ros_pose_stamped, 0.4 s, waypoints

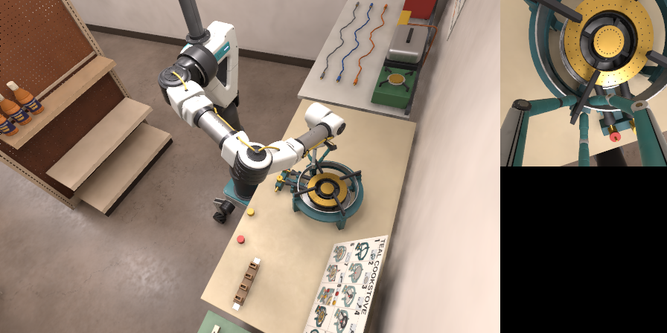R 437 25 147, 1 0 -100, -70 -71 -1, 24, tips 0 -20 200, 15 8 199, -16 10 199. Base. Camera 724 -667 1222, -41 41 -82, 83 54 -14
pose: {position: {x: 0.4374, y: 0.0252, z: 0.1468}, orientation: {x: -0.926, y: 0.378, z: -0.004, w: 0.001}}
gripper: {position: 0.0243}
thumb: {thumb_x: 0.0000, thumb_y: -0.0200, thumb_z: 0.1996}
index: {index_x: 0.0150, index_y: 0.0083, index_z: 0.1988}
middle: {middle_x: -0.0157, middle_y: 0.0098, middle_z: 0.1990}
base: {forward: 0.0000, left: 0.0000, turn_left: 0.000}

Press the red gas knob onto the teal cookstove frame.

pose: {position: {x: 0.4371, y: 0.0245, z: 0.1742}, orientation: {x: -0.926, y: 0.378, z: -0.004, w: 0.001}}
gripper: {position: 0.0237}
thumb: {thumb_x: 0.0000, thumb_y: -0.0187, thumb_z: 0.1999}
index: {index_x: 0.0155, index_y: 0.0089, index_z: 0.1993}
middle: {middle_x: -0.0158, middle_y: 0.0088, middle_z: 0.1990}
base: {forward: 0.0001, left: 0.0000, turn_left: 0.000}
